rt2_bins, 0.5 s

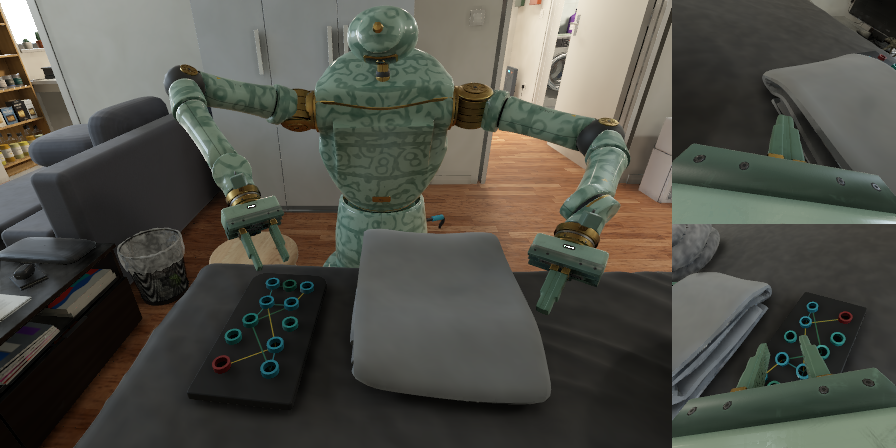R 709 -208 722, 65 49 -58, 61 -79 1, 43. L 760 272 674, 68 -51 -53, -60 -80 -1, 0. Camera 1279 -5 1107, -87 -12 -47, -11 99 -5

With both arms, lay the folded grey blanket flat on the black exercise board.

0 128 128 128 128 128 128 156 112 115 131 128 128 128 255
